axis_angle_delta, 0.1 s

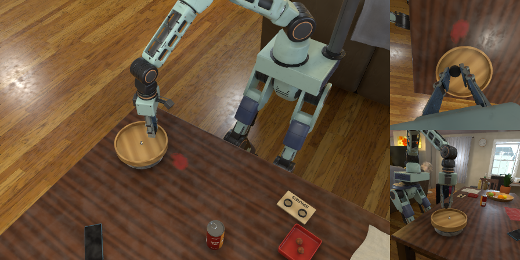R 552 -272 122, -1 -1 -100, 89 45 -1, 29. Camera 1171 373 1147, -52 -38 -76, -58 81 -1

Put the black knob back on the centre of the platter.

position: 2.2 -1.6 -0.1; rotation: -0.05 -0.03 1.00 8.5; gripper: 2.0
